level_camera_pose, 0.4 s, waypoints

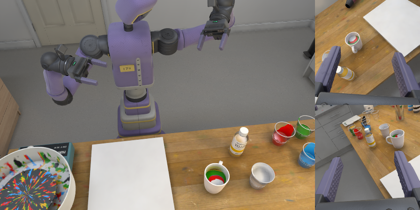R -201 521 619, 96 7 -28, -29 19 -94, 68. L 169 470 689, -34 42 -84, -80 35 49, 68. Camera 882, -1 74 67, 100 1 0
R450630405596507472471519406068 L542617422466542416420535549068

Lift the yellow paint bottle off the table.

L541634398454533418421526555068
